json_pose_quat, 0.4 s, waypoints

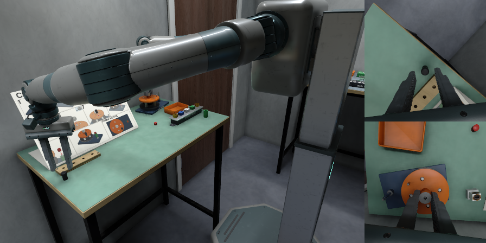R 721 47 100, 0 0 -100, 12 99 0, 24. L 533 657 55, 0 0 -100, 70 72 0, 41. Base. Camera -195 936 514, 55 -71 -43, -80 -60 -3
{"right": {"position": [0.721, 0.047, 0.100], "rotation": [0.001, 0.058, 0.998, 0.002], "gripper": 0.024}, "left": {"position": [0.533, 0.657, 0.055], "rotation": [0.002, 0.377, 0.926, 0.001], "gripper": 0.041}, "base": [0.000, 0.000, 0.000]}

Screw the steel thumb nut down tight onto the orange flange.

{"right": {"position": [0.720, 0.047, 0.100], "rotation": [0.000, 0.060, 0.998, 0.001], "gripper": 0.035}}
